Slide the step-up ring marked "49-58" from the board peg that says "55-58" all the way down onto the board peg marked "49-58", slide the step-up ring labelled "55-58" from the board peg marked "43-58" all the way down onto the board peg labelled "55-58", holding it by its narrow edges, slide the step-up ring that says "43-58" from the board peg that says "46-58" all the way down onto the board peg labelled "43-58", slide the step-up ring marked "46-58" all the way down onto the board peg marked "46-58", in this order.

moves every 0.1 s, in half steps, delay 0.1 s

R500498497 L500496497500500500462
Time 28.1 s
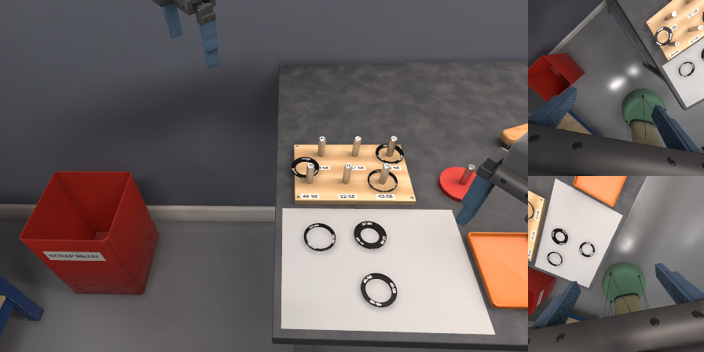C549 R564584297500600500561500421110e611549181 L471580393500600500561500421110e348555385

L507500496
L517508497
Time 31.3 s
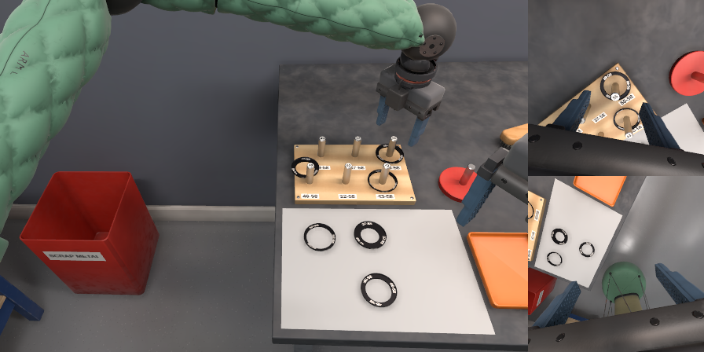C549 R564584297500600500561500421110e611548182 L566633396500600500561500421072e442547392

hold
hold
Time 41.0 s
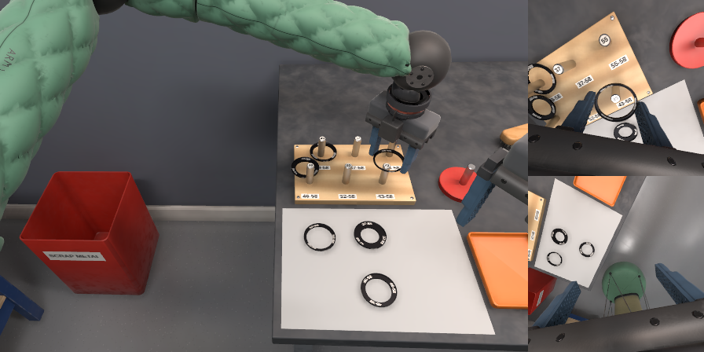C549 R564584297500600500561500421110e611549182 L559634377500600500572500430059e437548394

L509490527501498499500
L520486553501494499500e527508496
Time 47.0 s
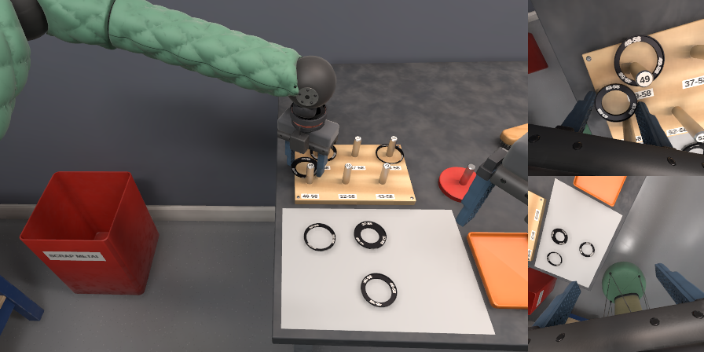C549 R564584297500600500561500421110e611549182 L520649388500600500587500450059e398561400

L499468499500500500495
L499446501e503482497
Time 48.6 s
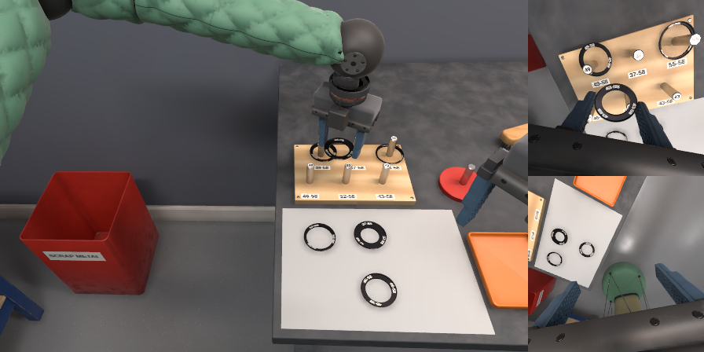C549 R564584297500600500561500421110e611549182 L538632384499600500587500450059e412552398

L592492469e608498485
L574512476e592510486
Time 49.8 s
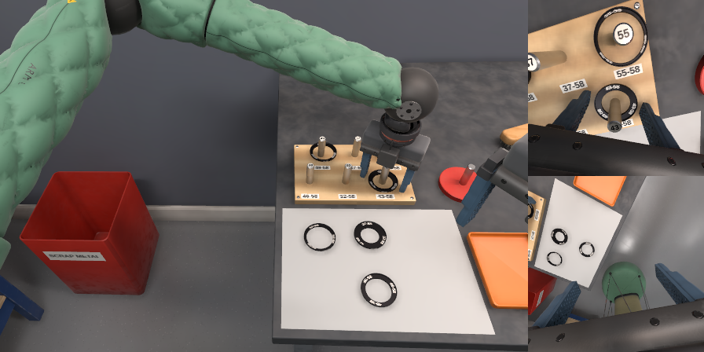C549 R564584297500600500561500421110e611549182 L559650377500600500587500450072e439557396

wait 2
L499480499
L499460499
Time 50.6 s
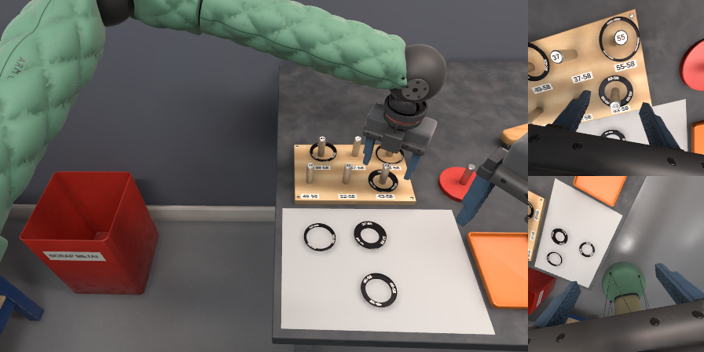C549 R564584297500600500561500421110e611549182 L559637377500600500587500450072e436552395

L482472412e514484492
L479486395e520488492
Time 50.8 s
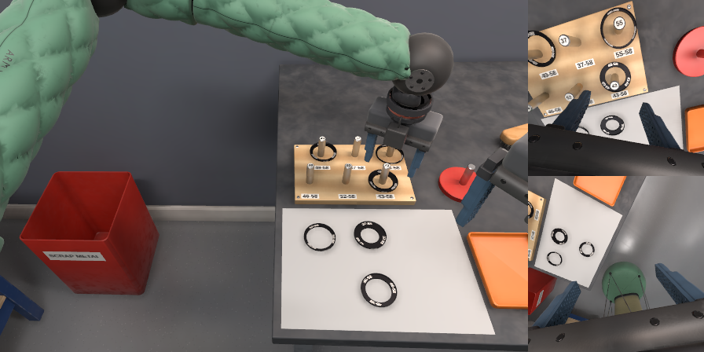C549 R564584297500600500561500421110e611549182 L557632371500600500587500450072e436548394

L478496388e527492491
L478496388e531490489
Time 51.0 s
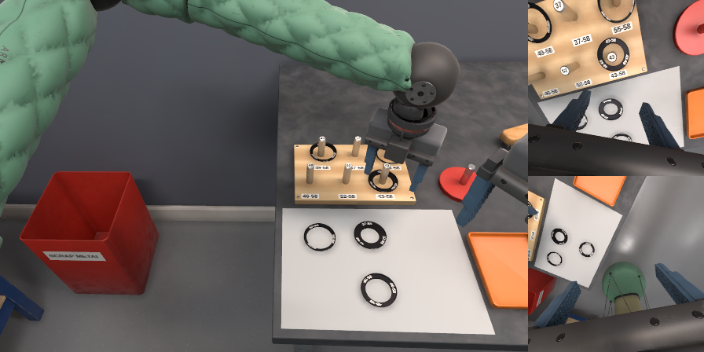C549 R564584297500600500561500421110e611549182 L555630360500600501587500450072e436546393

L476500389e534492489
L476504392e538494488
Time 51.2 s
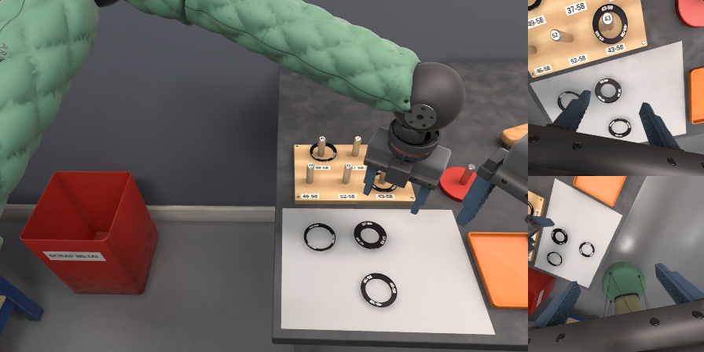C549 R564584297500600500561500421110e611549182 L553630347500600501587500450072e438544392

L476516395e547500485
L479530403e548506487
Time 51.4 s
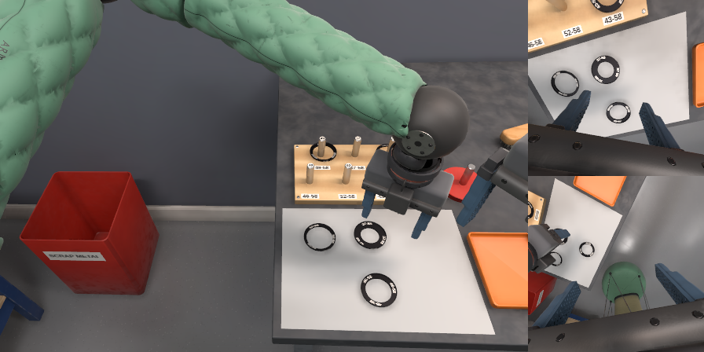C549 R564584297500600500561500421110e611548182 L550631336500600501587500450072e441542391

L486550430e548522492
L489564457e542534498
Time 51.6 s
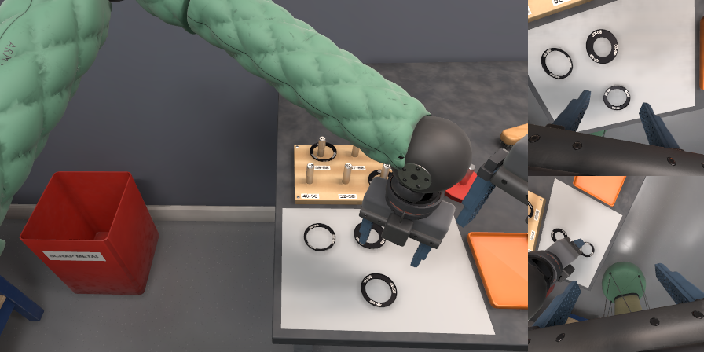C549 R564584297500600500561500421110e611549182 L548634325500600501587500450072e446541389

L495558483e530536502
L496546493e524534502
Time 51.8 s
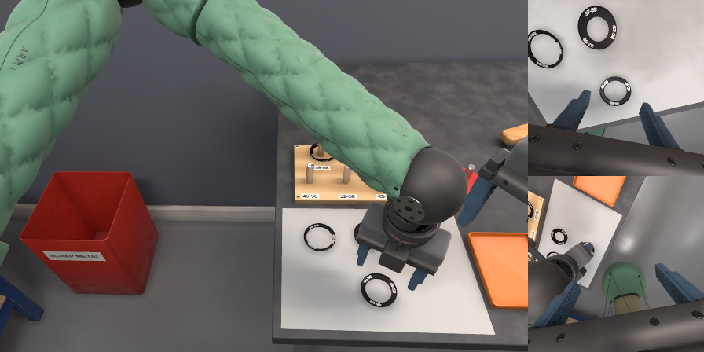C549 R564584297500600500561500421110e611549182 L547641321500600501587501450072e450544389

L499526499e514522503
L499512499
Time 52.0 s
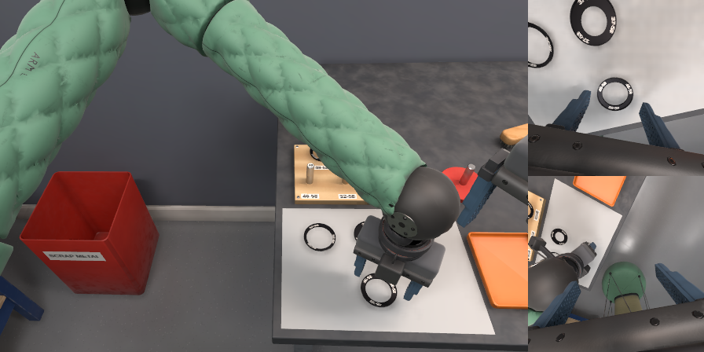C549 R564584297500600500561500421110e611549182 L547647320500600500587500450072e452547389

hold
L499498499
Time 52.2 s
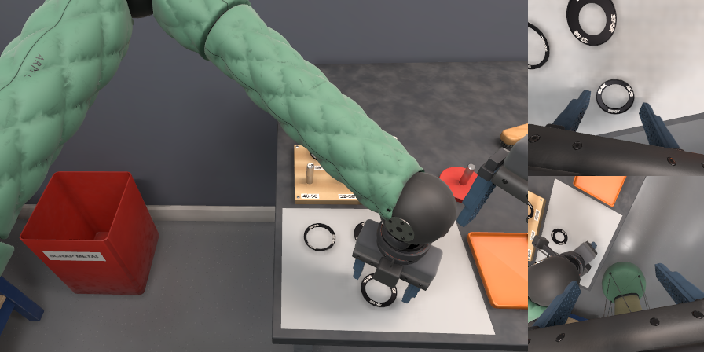C549 R564584297500600500561500421110e611548182 L547649320500600500587500450072e452547389

hold
hold
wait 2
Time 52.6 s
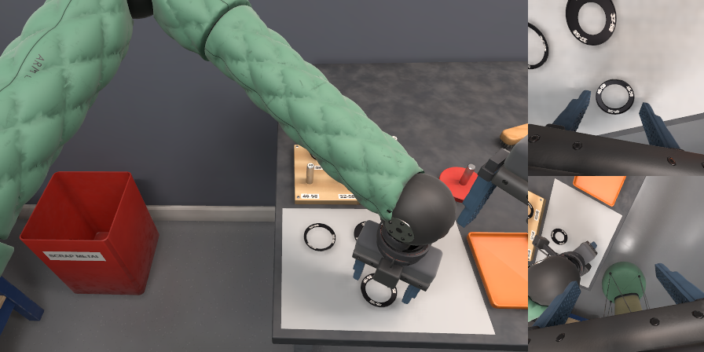C549 R564584297500600500561500421110e611548182 L547649320500600500587500450072e452548389

L496498501
hold
hold
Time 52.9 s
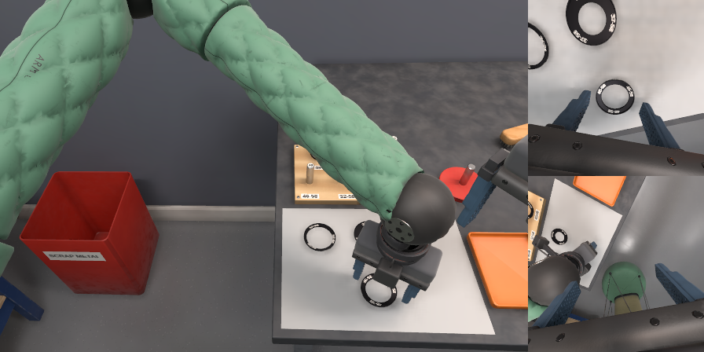C549 R564584297500600500561500421110e611548182 L547649320500600500587500450072e452548389

hold
L499508499
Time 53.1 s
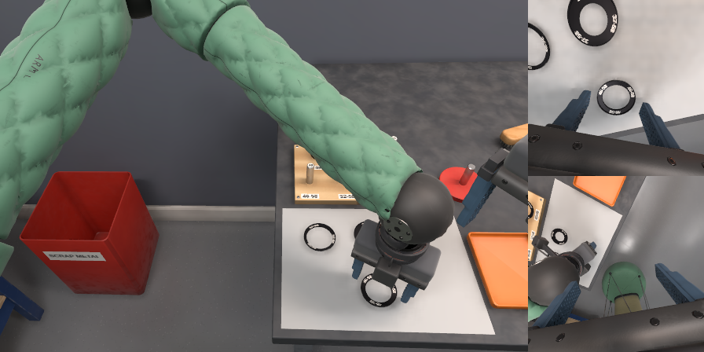C549 R564584297500600500561500421110e611548182 L547649320500600500587500450072e452548389

L497518497
L497520497
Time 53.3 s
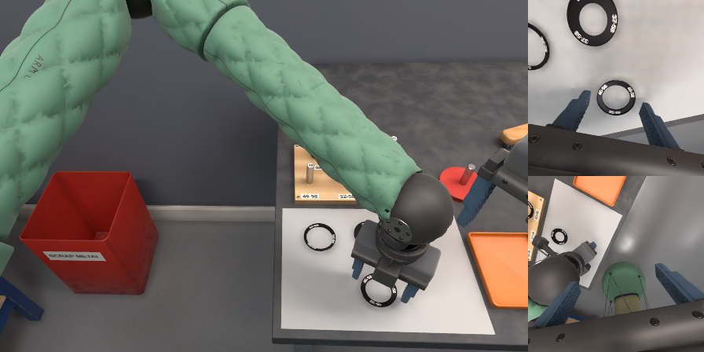C549 R564584297500600500561500421110e611548182 L547650320500600500587500450072e452548389

L499514499
L499508499
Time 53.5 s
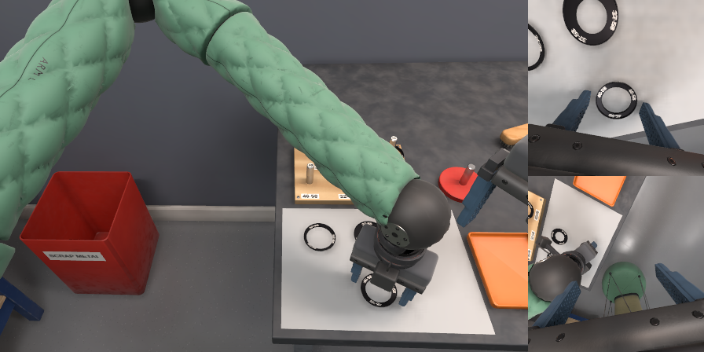C549 R564584297500600500561500421110e611548182 L547652320500600500587500450072e453550389

hold
hold
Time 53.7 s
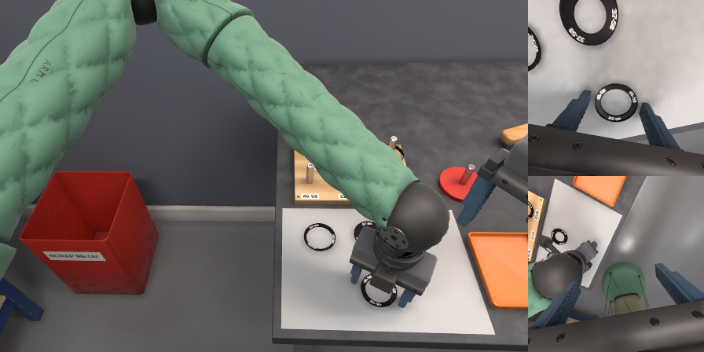C549 R564584297500600500561500421110e611548182 L547653320500600500587500450072e453550390

L499498499500500500483
hold
hold
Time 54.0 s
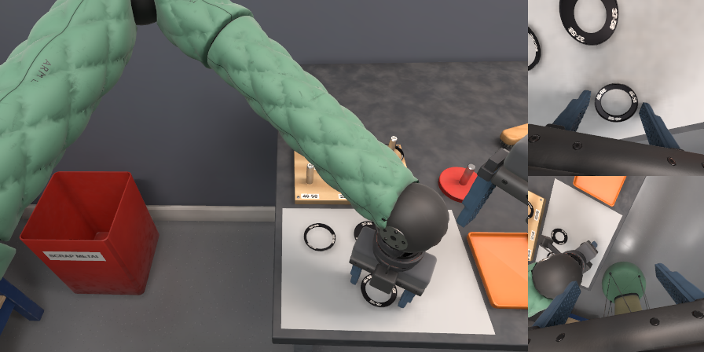C549 R564584297500600500561500421110e611548182 L547653320500600500587500450072e453550390

hold
L499494499
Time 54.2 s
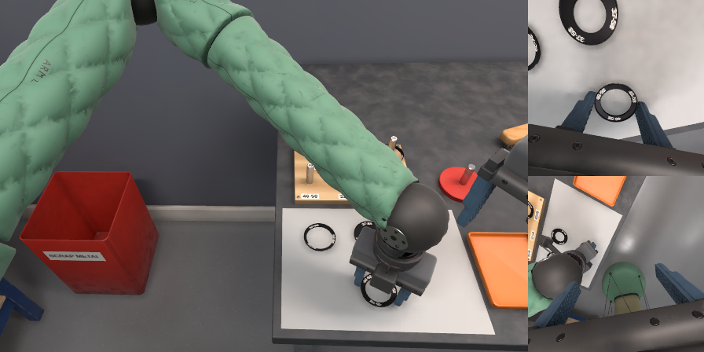C549 R564584297500600500561500421110e611548182 L547653320500600500587500450059e453550390

L499480499
L499462499500500500495
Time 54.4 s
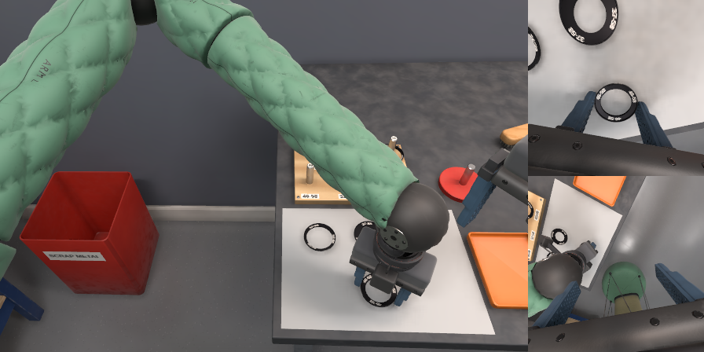C549 R564584297500600500561500421110e611548182 L547653320500600500587500450059e453550390

L499434499e490474496
L499414499e485462493
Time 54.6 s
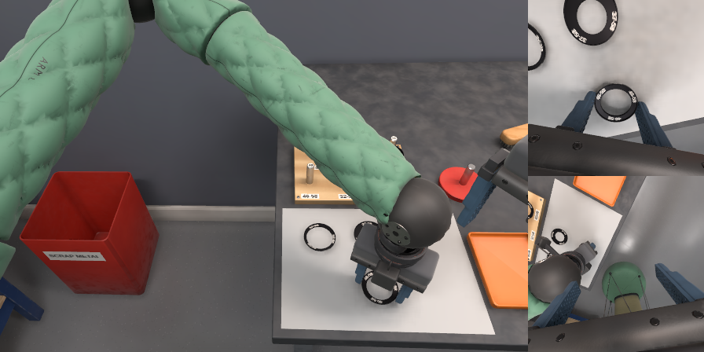C549 R564584297500600500561500421110e611548182 L547651320500600500587500450059e452549390

L497428497
L499452499
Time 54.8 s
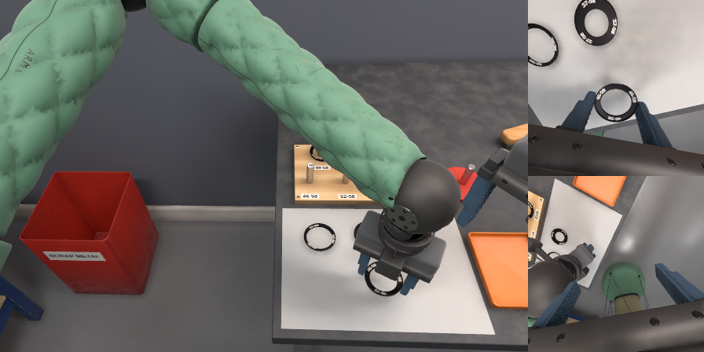C549 R564584297500600500561500421110e611549182 L547641320500600500587500450059e449544389

L500476500
L500490500
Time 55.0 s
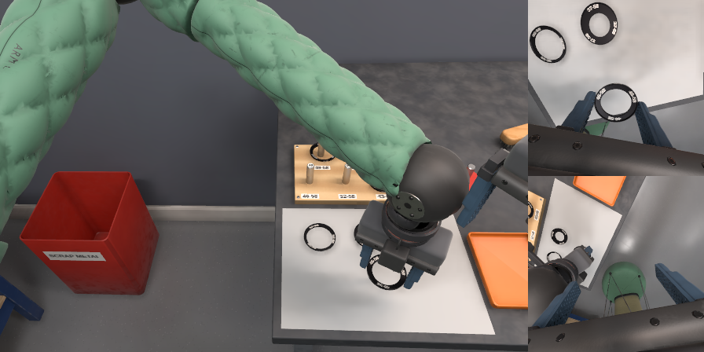C549 R564584297500600500561500421110e611549182 L547635320500600500586500450059e448542388

hold
hold
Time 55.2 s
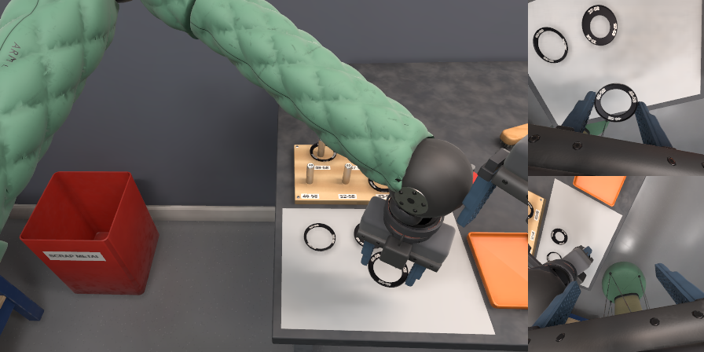C549 R564584297500600500561500421110e611549182 L547634320500600500587500450059e448541388

L493496510
L485494525
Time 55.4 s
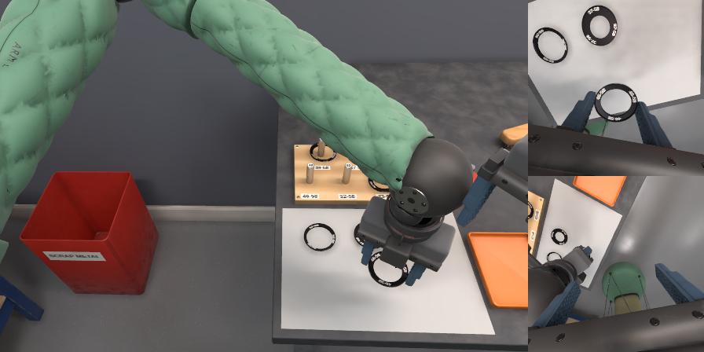C549 R564584297500600500561500421110e611549182 L547634320500600500587500450059e448541388

L474492551e459512518
L465492573e440514522
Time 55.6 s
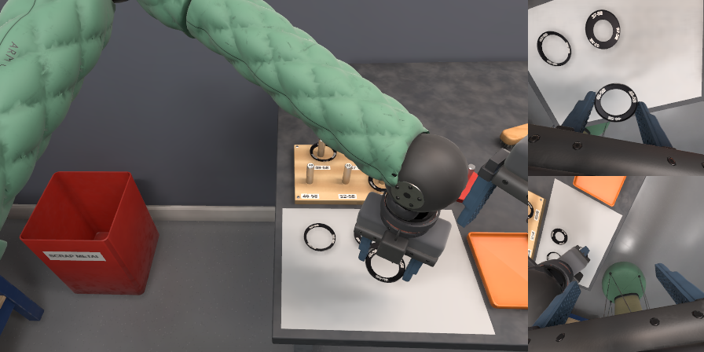C549 R564584297500600500561500421110e611549182 L546634323500600500587500450059e445542389

L459492587e430520523
L458490591e426522521
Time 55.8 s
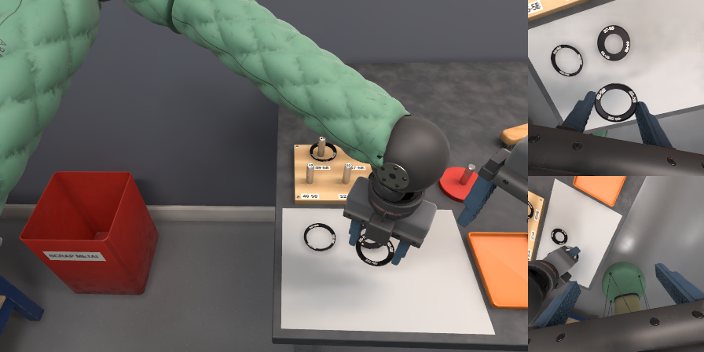C549 R564584297500600500561500421110e611548182 L542633330500600500587500450059e437542392

L458488594e425522520
L459490593e428520517
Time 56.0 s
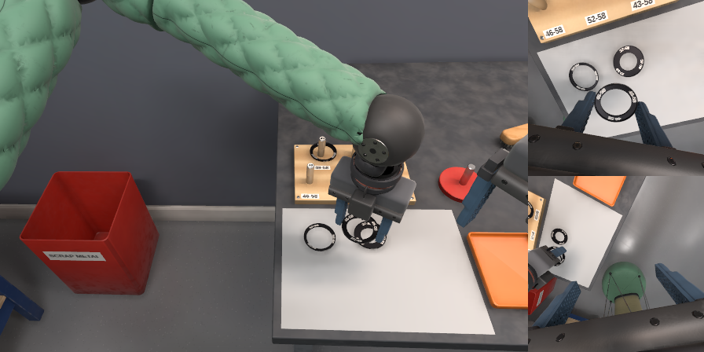C549 R564584297500600500561500421110e611549182 L538633341500600500587500450059e428544394

L459490593e435522513
L459490590e438522510
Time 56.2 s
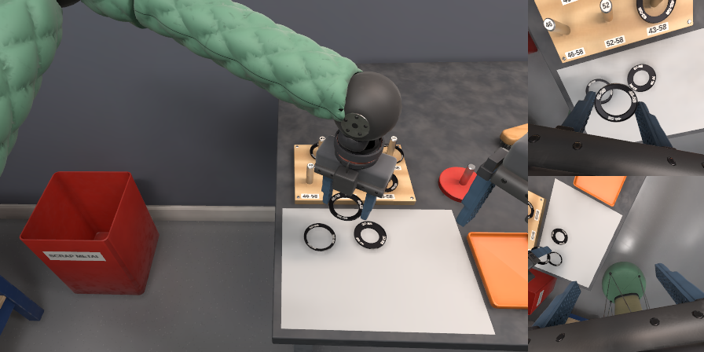C549 R564584297500600500561500421110e611549182 L533632351500600500587500450059e418546396

L459492593e439524509
L460498588e446524508
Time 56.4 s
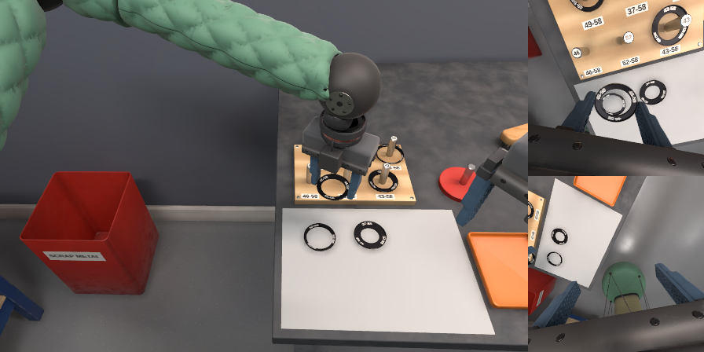C549 R564584297500600500561500421110e611549182 L528631361500600500587500450059e410548397

L468514570e467526507
L477534548e484526507
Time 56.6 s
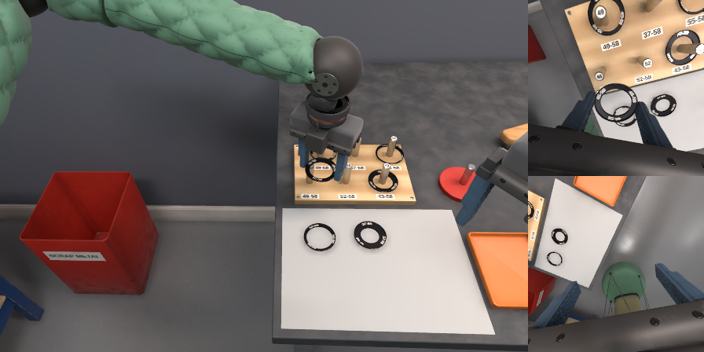C549 R564584297500600500561500421110e611549182 L524631372500600499587500450059e402551398

L490556524e507528507
L497568506e521528507
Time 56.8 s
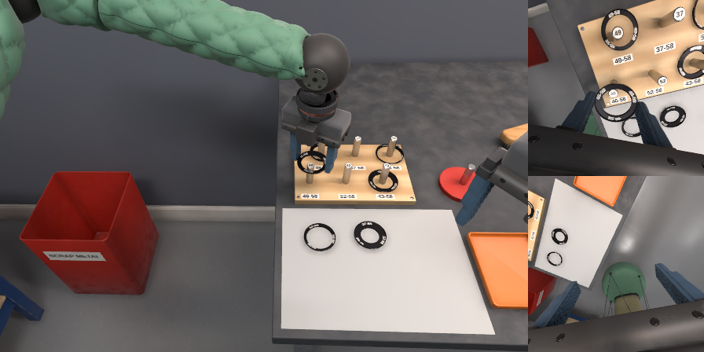C549 R564584297500600500561500421110e611549182 L521635377500600500587500450059e399553398

L499562499
L500542497
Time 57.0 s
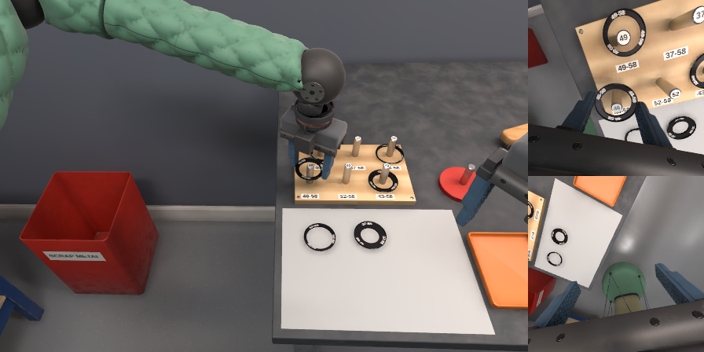C549 R564584297500600500561500421110e611549182 L521643379500600500587500450059e400556399

L499520496
L499508496501500499513
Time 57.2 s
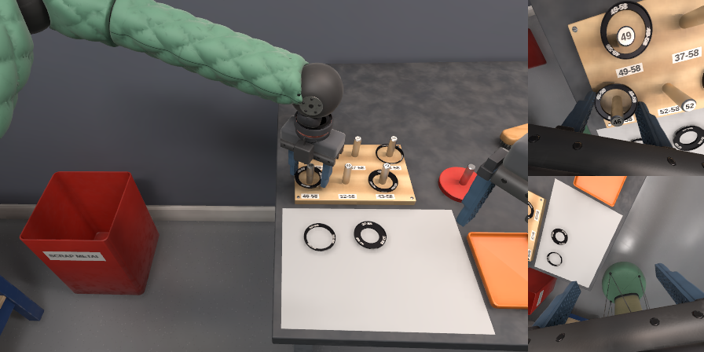C549 R564584297500600500561500421110e611549182 L521648379500600500587500450059e401558400

hold
L500498497
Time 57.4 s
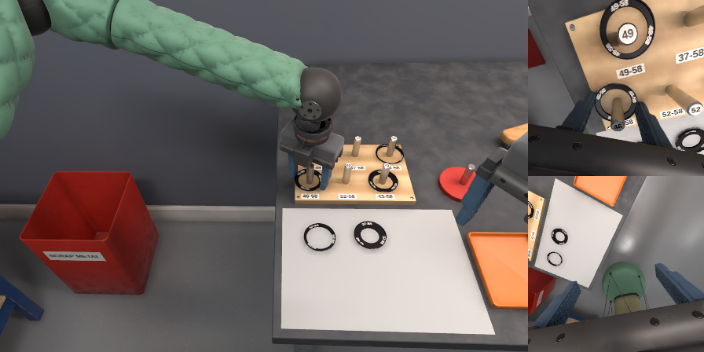C549 R564584297500600500561500421110e611549182 L521649379500600500587500450059e401559400

hold
hold
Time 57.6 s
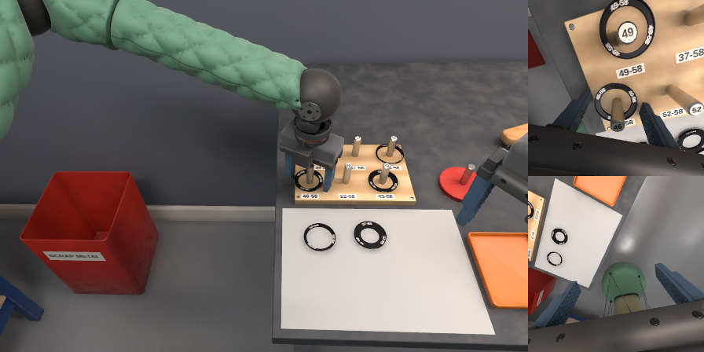C549 R564584297500600500561500421110e611549182 L521650378500600500587500450072e401559400

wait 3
L500496497
hold
hold
L500484497
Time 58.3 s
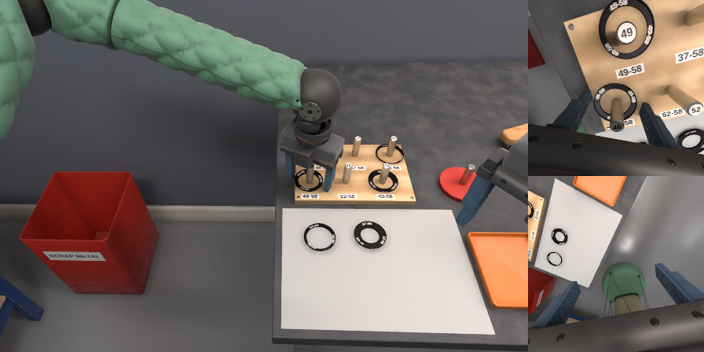C549 R564584297500600500561500421110e611549182 L521650378500600500587500450072e401559400

L500466497
L500440497e504480496
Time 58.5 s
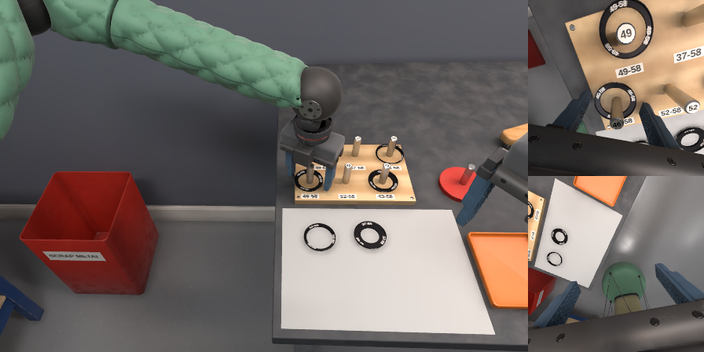C549 R564584297500600500561500421110e611549182 L521648378500600500587500450072e401559400

L500416497e502470493
L499404496e499472493
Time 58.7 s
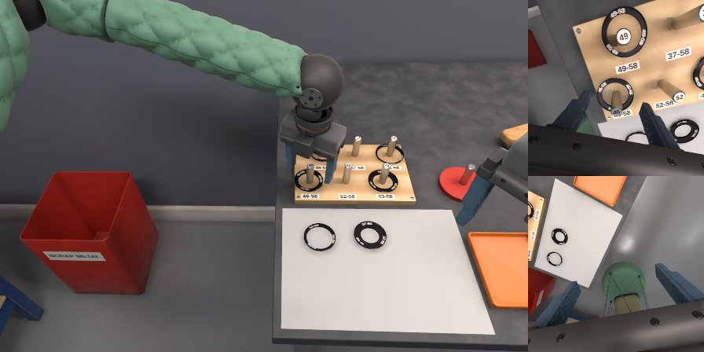C549 R564584297500600500561500421110e611549182 L521641378500600500587500450072e400556399

L499404496e502472493
L500416497e504474493
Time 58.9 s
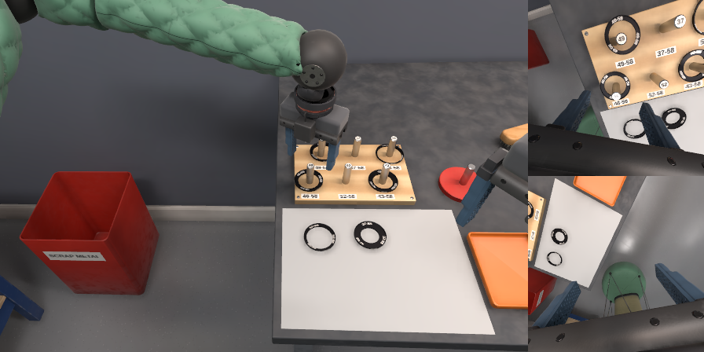C549 R564584297500600500561500421110e611549182 L521630378500600501587500450072e398553398

L500430497e509478494
L499452499
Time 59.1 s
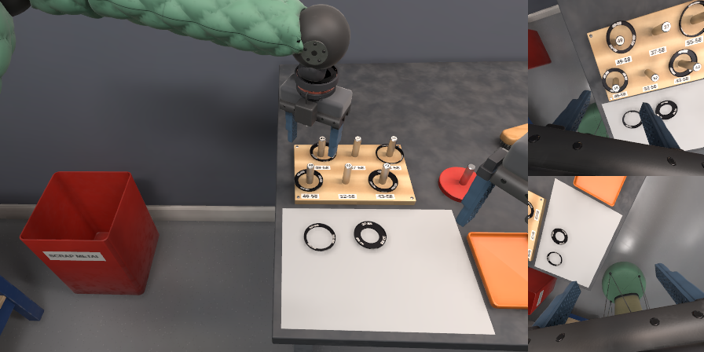C549 R564584297500600500561500421110e611549182 L521622378501600501587500450072e397550397

L500468497
L500484497
